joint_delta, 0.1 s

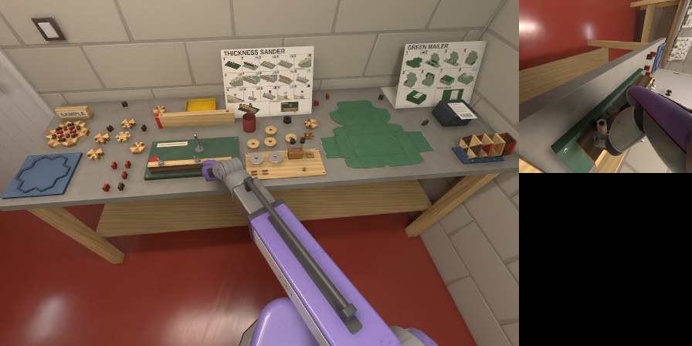R joints -49 80 83 10 -35 -98, 519 535 44, 79 13 -60, -40 85 -35, 11, tips 15 26 122, 15 69 123, 7 35 82, -8 31 77, -18 32 69. Torso joints 649. Base. Camera 26 197 780, 57 20 -80, 33 -94 0

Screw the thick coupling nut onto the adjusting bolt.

R434513533201367637501t500500500i500500500m500502505r500500501l501501502 B500500500
